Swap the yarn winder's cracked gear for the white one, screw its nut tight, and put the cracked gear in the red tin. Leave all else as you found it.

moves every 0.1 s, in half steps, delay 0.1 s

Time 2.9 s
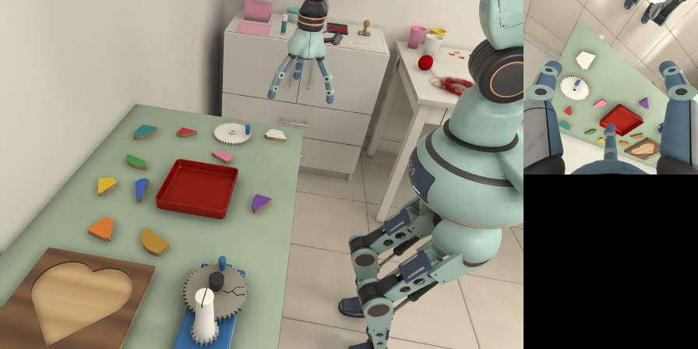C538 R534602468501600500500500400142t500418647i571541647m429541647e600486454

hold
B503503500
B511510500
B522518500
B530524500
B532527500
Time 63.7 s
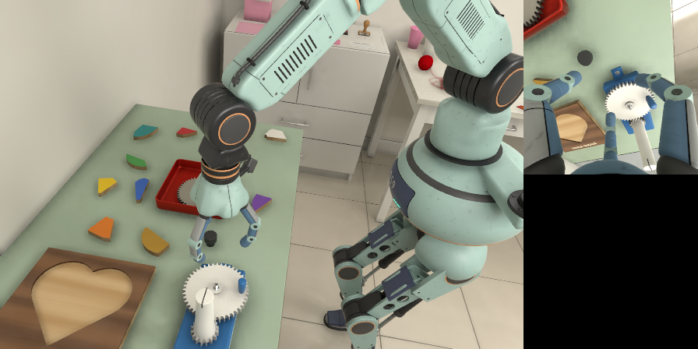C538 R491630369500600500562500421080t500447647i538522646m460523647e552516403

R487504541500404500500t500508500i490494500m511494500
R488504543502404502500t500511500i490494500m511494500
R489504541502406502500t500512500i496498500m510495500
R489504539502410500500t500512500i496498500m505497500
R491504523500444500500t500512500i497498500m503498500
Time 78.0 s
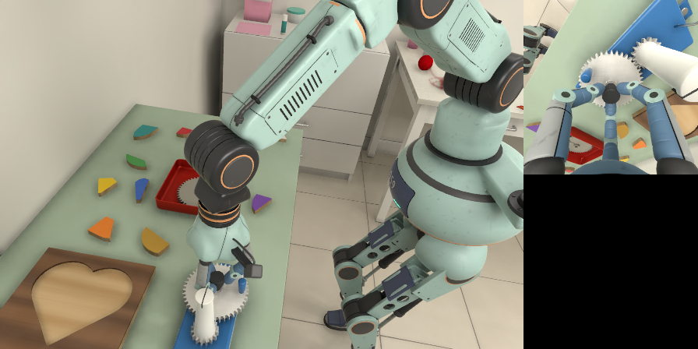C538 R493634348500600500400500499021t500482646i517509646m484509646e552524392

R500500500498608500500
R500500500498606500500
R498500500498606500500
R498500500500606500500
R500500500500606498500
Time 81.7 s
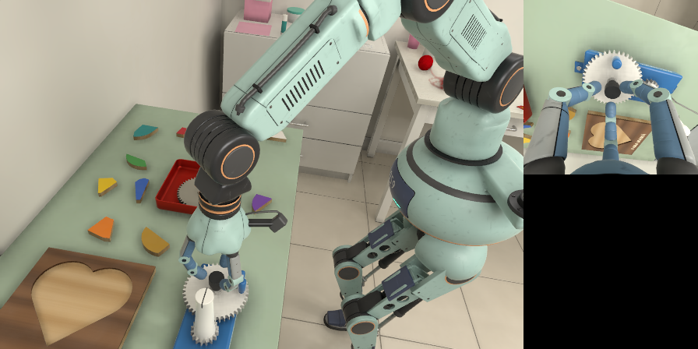C538 R493631349500600500477500403033t500476647i521512647m479512647e553522393

R500500500502390500500
R500500500502390500500
R500500500500392500500
R500500500500390500500
R500500500502390500500
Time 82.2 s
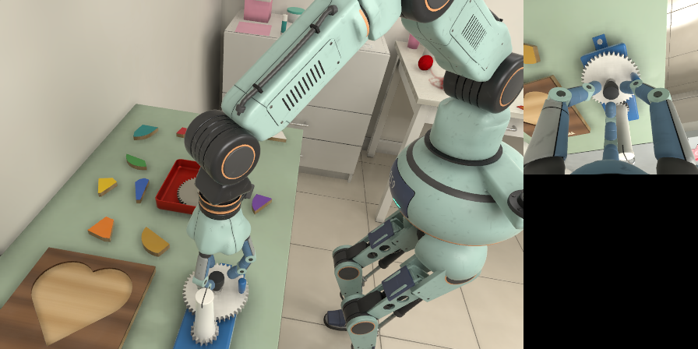C538 R493631349500600500573500432033t500476647i521512647m479512647e553522393

R500502500502396502500
R499514496500420500500
R499522496500452500500
R499518496500476500500
R500506498
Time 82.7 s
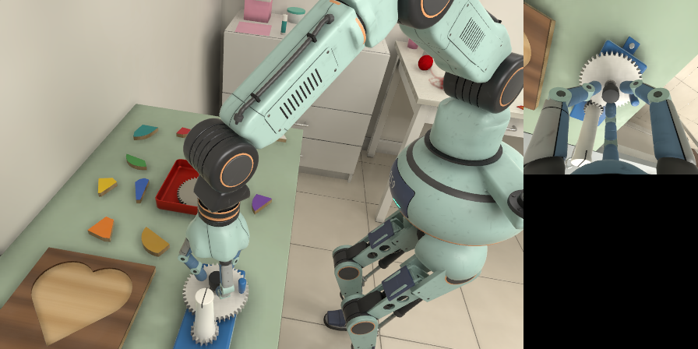C538 R493634348500600500599500488033t500476647i521512647m479512647e552524392

hold
hold
R500500500500502500500t500505500i495497500m505497500
R500500500500504500500
R500500500500504500500t500505500m505497500
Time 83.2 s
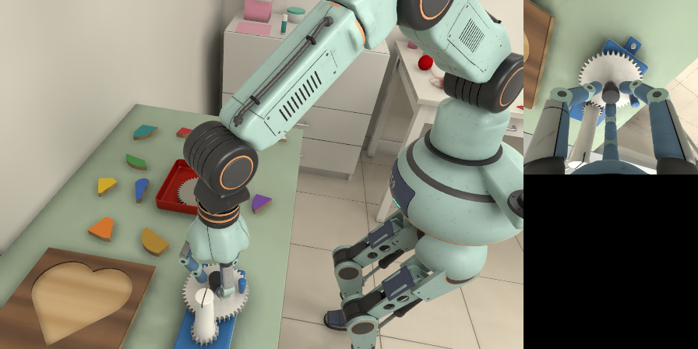C538 R493634348500600500599500487026t500479647i518510647m482511647e552525392

R500500500500504500500t500505500i499499500m505497500
R500500500500504500500t500503499i496498498m504498498
R500500500500512500500t500507496i490494495m508495495
R500502500500548500500t500508496i488493494m510494494
R500500500500584500500i489494495
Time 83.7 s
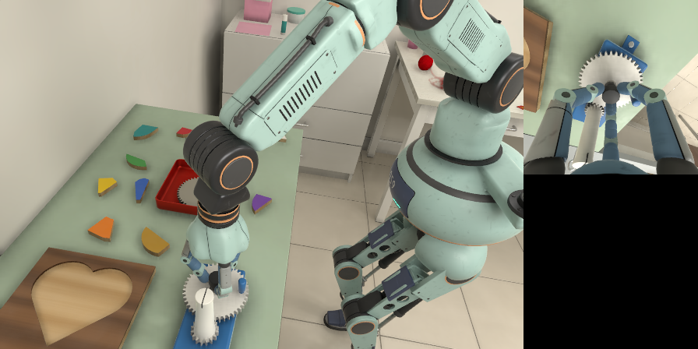C538 R493634348500600500597500477022t500481647i517509647m484510646e552525392

R500500500498600500500i488495495
R500500500498606500500t500509496i487494494m511493494
R500500500500608500500t500510495i486493493m512492493
R500500500500606500500i485493493m513491493
R500500500498604500500
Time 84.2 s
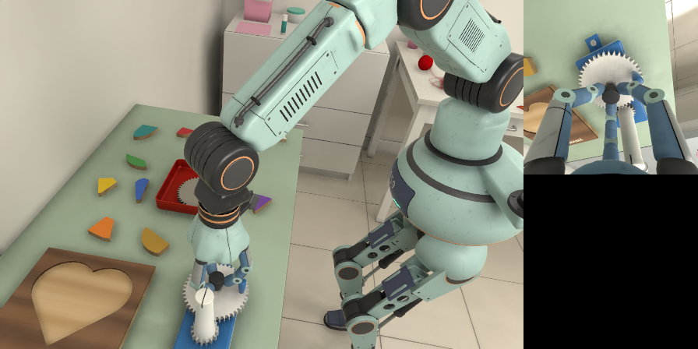C538 R493634348500600500526500404021t500481646i517509646m484510646e552524392

R500500500498606500500
R500498500498608498500
R500500500500608498500
R500500500500604500500
R500498500500604500500
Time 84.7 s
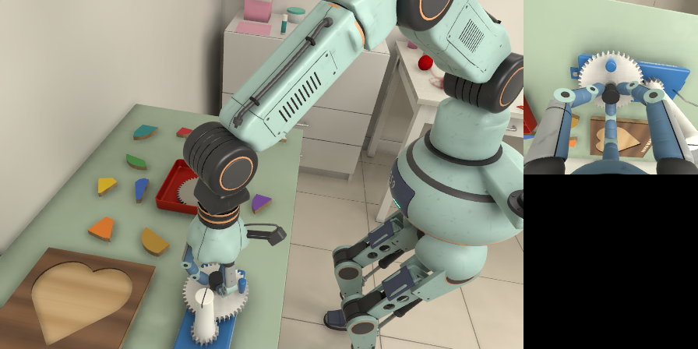C538 R493634348500600500433500426021t500481646i516509646m484510646e552525392

R500500500498608500500
R500500500498606500500
R500500500500608500500
R500500500500606500500
R500500500498608500500
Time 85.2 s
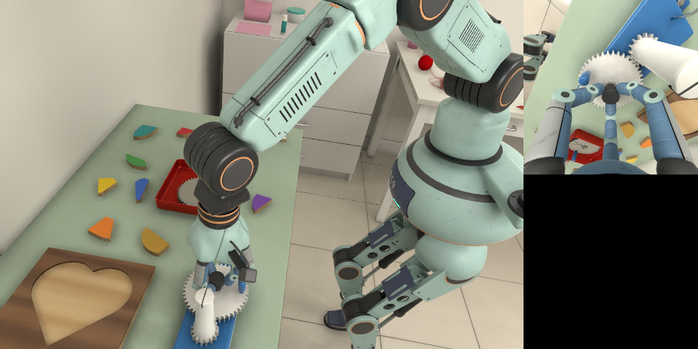C538 R493634348500600500400500509021t500481646i516509646m484509646e552525392

R500500500498606500500
R500500500500606500500
R500500500500606500500
R500500500498608500500
R500500500498608500500
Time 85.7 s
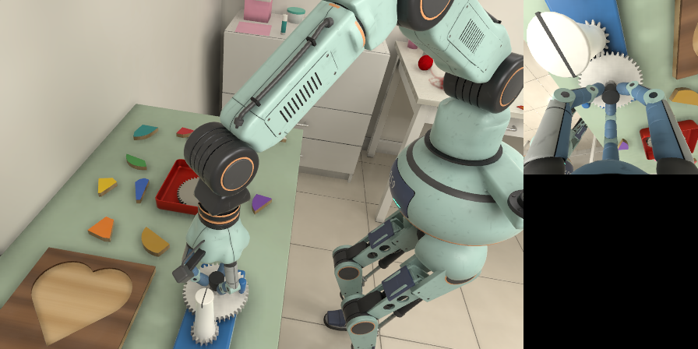C538 R493634348500600500463500593021t500481646i516509646m484509646e552525392

R500500500500608500500
R500500500500606500500
R500500500498604500500
R500500500498598500500
R500500500500564500500
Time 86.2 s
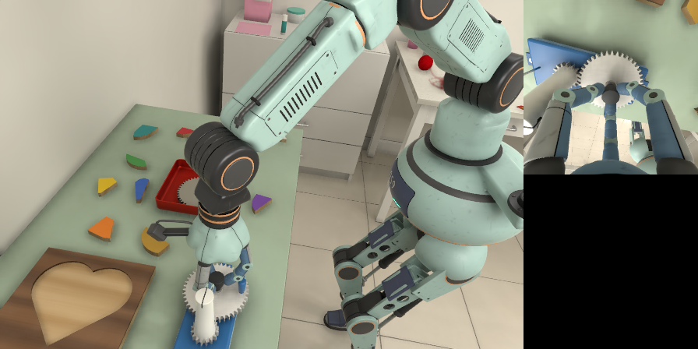C538 R493634348500600500558500582021t500481646i516509646m484509646e552524392

hold
hold
hold
Rt500505498i492497497m506496497
R500498500500496500500t500501500i499500500m501500500
R501484504500482500500t500498500i502501500m498501500
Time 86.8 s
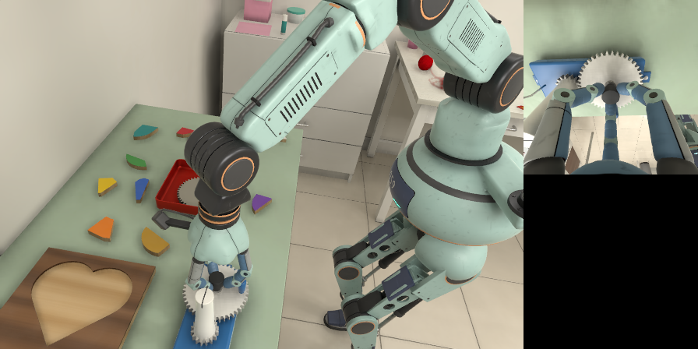C538 R493634348500600500564500576023t500480646i517509647m483510646e552524392

R501472506500464500500t500496500i504502500m497502500
R501478504500432500500
R500492502500406500500i503502500
R500500500500394500500m498501500
R500502500502390500500t500499500
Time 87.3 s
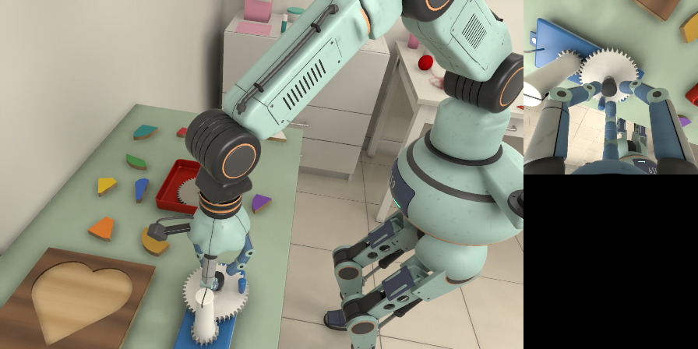C538 R493630349500600500500500600031t500477646i521512647m480512646e553522393

R500500500502392500500
R500500500500392500500
R500500500500390500500
R500500500500390500500
R500500500502390500500
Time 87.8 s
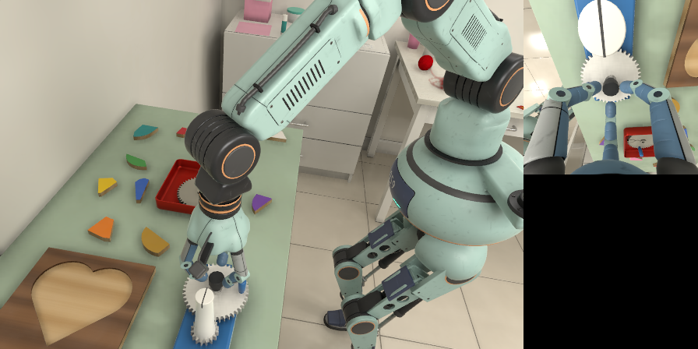C538 R493630349500600500414500550032t500476647i521512647m479512646e553522393

R500500500502392502500
R500500500500390500500
R500500500500392500500
R500500500502392500500
R500500500502390500500
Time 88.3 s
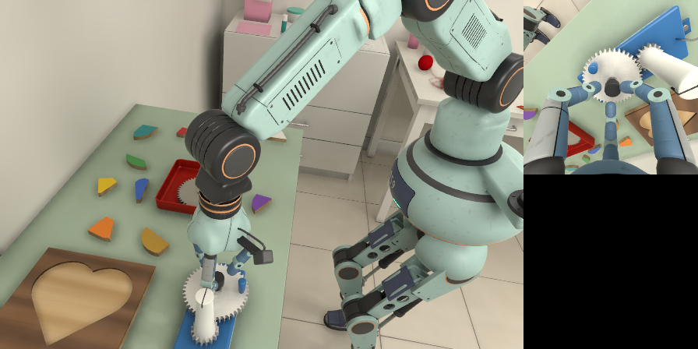C538 R493630349500600500412500452032t500476647i521512647m479512646e553522393

R500500500500388500500
R500500500500390500500
R500500500502392500500
R500500500502390500500
R500500500500388500500
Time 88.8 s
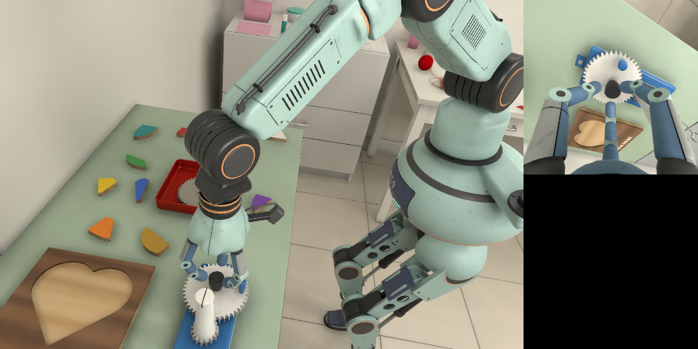C538 R493630349500600500498500400032t500476647i521512647m479512646e553522393

R500500500500390502500
R500500500500390502500
R500500500502390500500
R500500500502392500500
R500502498500394500500
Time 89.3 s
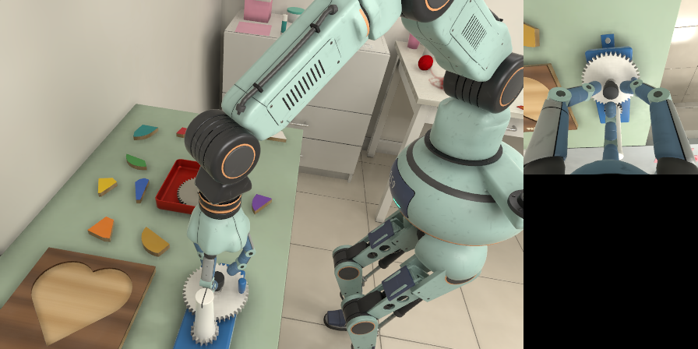C538 R493630349500600500586500449032t500476647i521512647m479512646e553522393

R499514496500422500500
R499524496500450502500
R501518496500476502500
hold
hold
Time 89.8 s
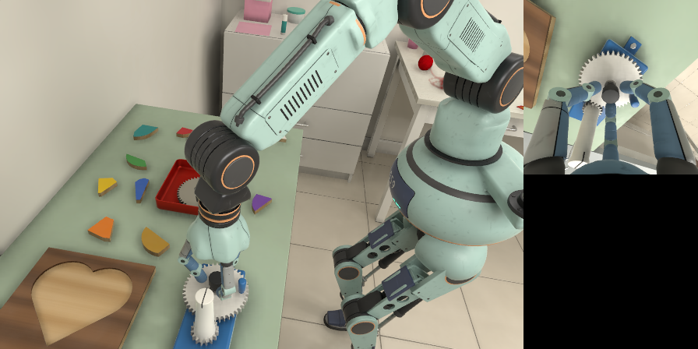C538 R493634348500600500599500489032t500476647i521512647m479512646e552524392

hold
R498500500500502500500t500505500i495497500m504498500
hold
R500502500500504500500t500505500i495497500m504498500
Rt500505500i499500500m504497500
R500500500500504500500t500499500m502499500
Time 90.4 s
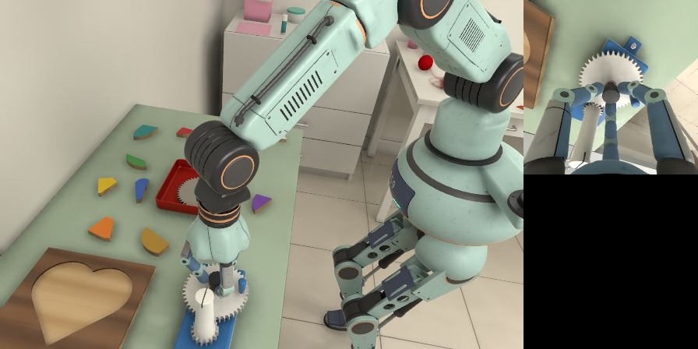C538 R493634348499600500599501486024t500480647i518510647m482510647e552524392

R500500500500512500500t500504498i493496497m505497498
R500502500500548498500t500508496i488493494m509494495
R500500500500586498500m509494495
R500500500500602500500i489495495
R500500500498604500500t500509497i488494495m510494495
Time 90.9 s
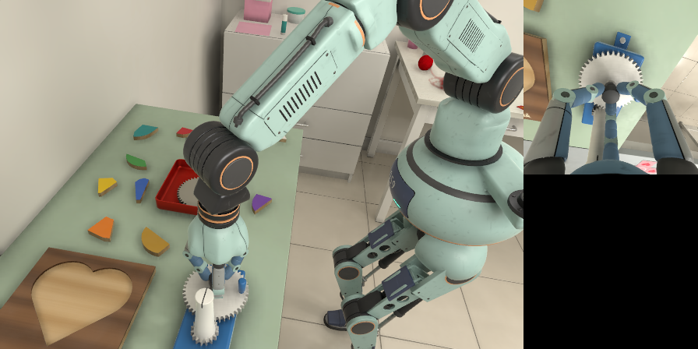C538 R493634348500600500583500444022t500481646i517509647m484510646e552524392

R500500500498606500500t500510496i486493494m511493494
R500500500500608500500t500511495i485493492m512492493
R500500500500604500500
R500500500498606500500
R500500500498608500500
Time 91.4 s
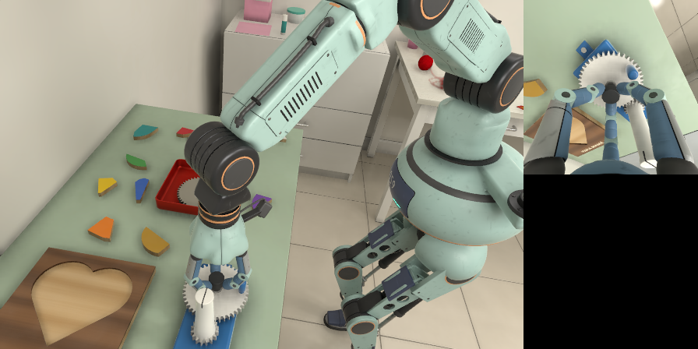C538 R493634348499600500497500400021t500482646i516509646m484510646e552524392

R500500500498608498500
R500500500498604498500
R500500500500606500500
R500500500500606500500
R500500500498606500500
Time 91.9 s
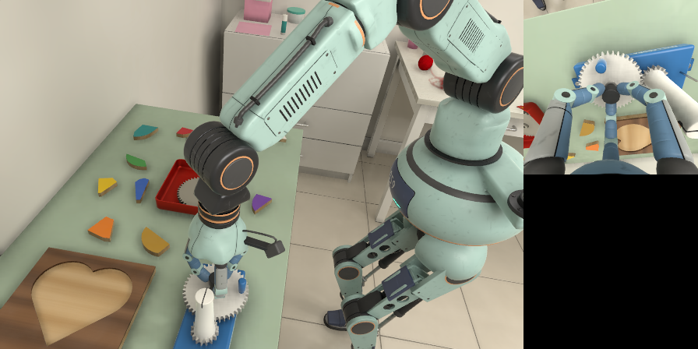C538 R493634348500600500413500450021t500482646i516509646m484510646e552525392

R500500500498608500500
R500500500500606500500
R500500500500606500500
R500500502498608500500
R500500502498606500500
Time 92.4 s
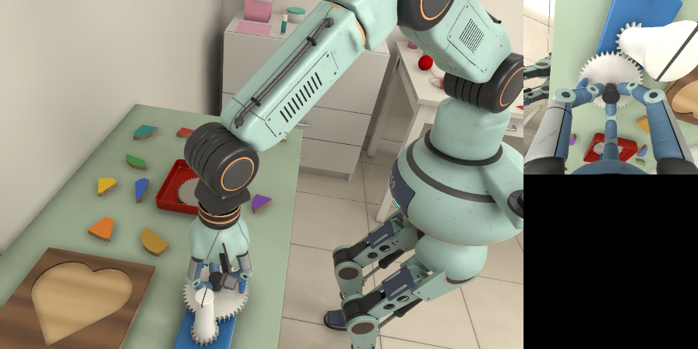C538 R493634348500600500412500547021t500482646i516509646m484510646e552524392

R500500500500606500500
R500500500500606500500
R500500500498608500500
R500500500498608500500
R500500500500606500500
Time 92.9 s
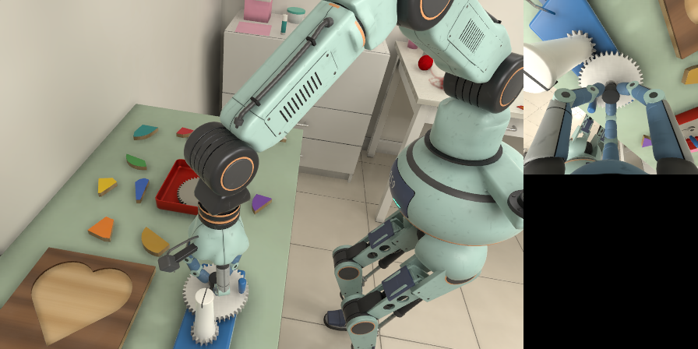C538 R493634348500600500494500600021t500482646i516509646m484510646e552524392

R500500500500606500500
R500500500498600500500
R500500500500560500500
R500500500500520500500
R500500500500504500500t500507497i490495496m508494496
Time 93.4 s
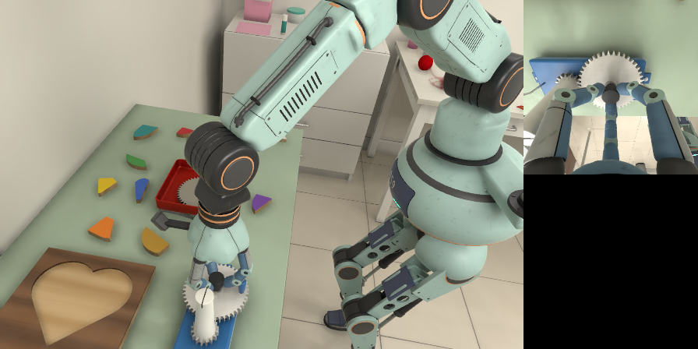C538 R493634348500600500565500576021t500482646i516509646m484510646e552524392

hold
hold
R500500500500498500500t500505498i492496497m506495497
R500498502500494500500t500502499i497499499m502498499
R499486504500482500500t500499500i501500500m499501500
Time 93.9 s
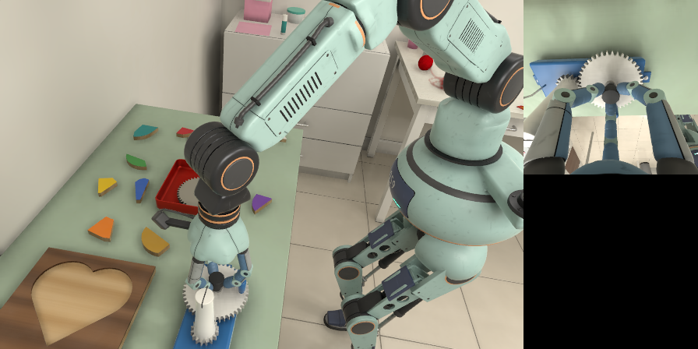C538 R493634348500600500564500577023t500481646i517509647m483510646e552524392

R499474504500466500500t500497500i503502500m498502500
R501476504500436500500t500497500i504502500m497502500
R502490502500408500500i504502500m498501500
R500500500502398500500t500498500
R498502500502396500500m499501500
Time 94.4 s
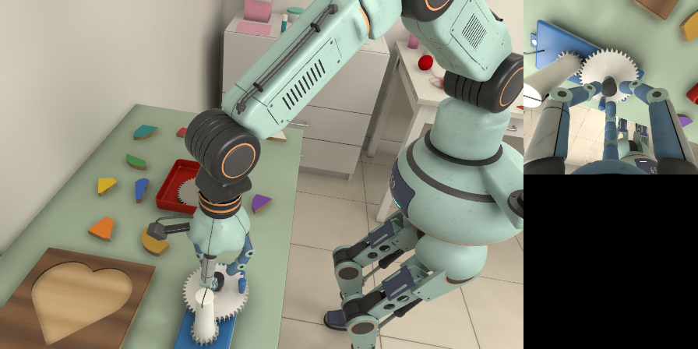C538 R493630349500600500514500599031t500477647i520511647m480512646e553522393

R500500500500396500500
R500500500500398500500
R500500500500394500500
R500500500500396500500
R500500500502396500500
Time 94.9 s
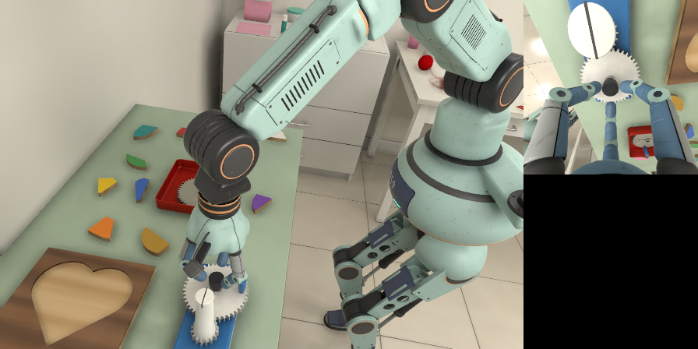C538 R493630349500600500418500557032t500476647i521512647m479512646e553522393

R500500500502396500500
R500500500500394500500
R500500500500396500500
R500500500500396500500
R500500500500396500500
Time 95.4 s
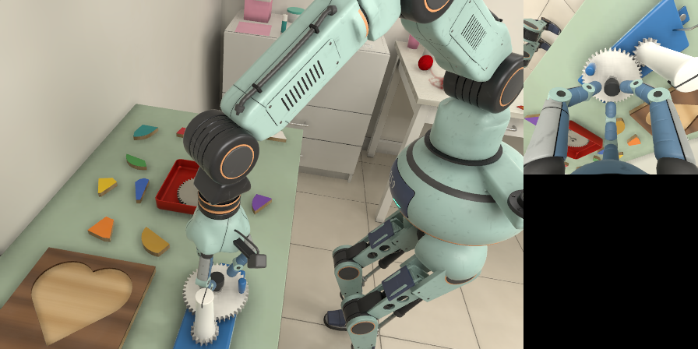C538 R493630349500600500407500463032t500476647i521512647m479512646e553522393

R500500500500394502500
R500500500500394502500
R500500500502396500500
R500500500502396500500
R500500500500396500500
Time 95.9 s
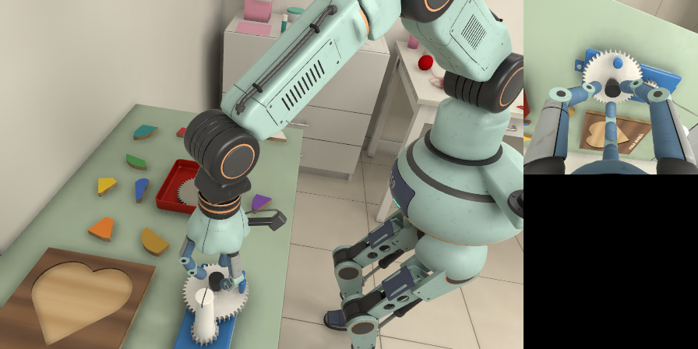C538 R493631349500600500481500402032t500476647i521512647m479512646e553522393

R500500500500396500500
R500500500502398500500
R500500500502396502500
R500500500500394502500
R500500500500396500500
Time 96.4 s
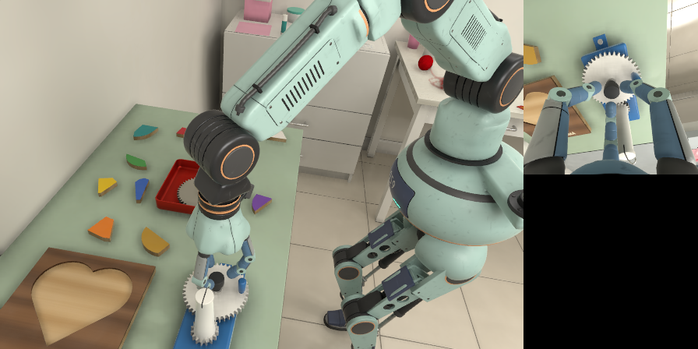C538 R493630349500600500571500430032t500476647i521512647m479512646e553522393

R500500500502396500500
R500502500502402500500
R500514498500424500500
R499524496500452500500
R499518496500476500500
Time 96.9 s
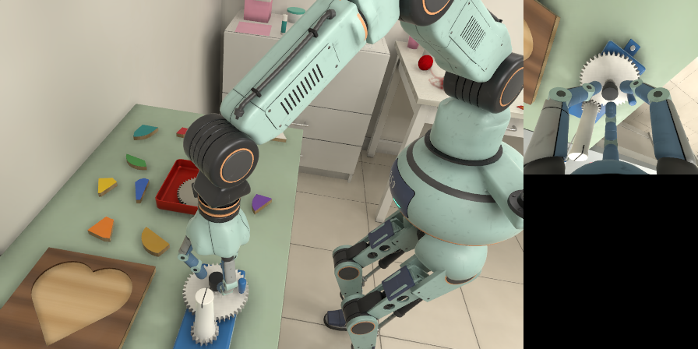C538 R493633349500600500600500500032t500476647i521512647m479512646e552524392

hold
hold
R500500500
Rt500505500i495498500m504497500
R500500500500502500500
R500500500500504500500t500505500i495497500m504497500
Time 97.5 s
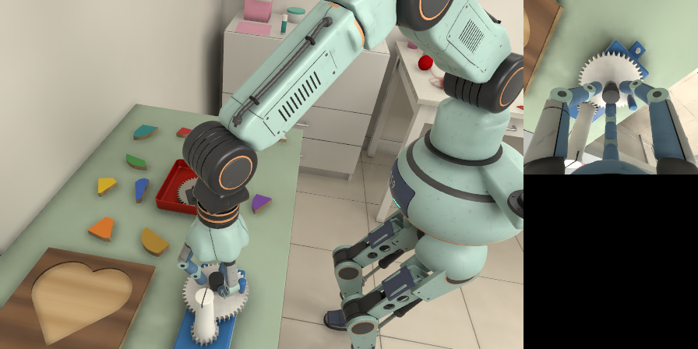C538 R493634348500600500600500503026t500480647i518511647m481511647e552525392

R500500500500504500500t500505500i495497500m504498500
R500500500500504500500t500503499i496497498m504498498
R500500500500504500500t500508496i489494494m511494494
R500502500500510500500t500513493i483490489m517490490
R500500500500548500500t500514493i482490489m517490490
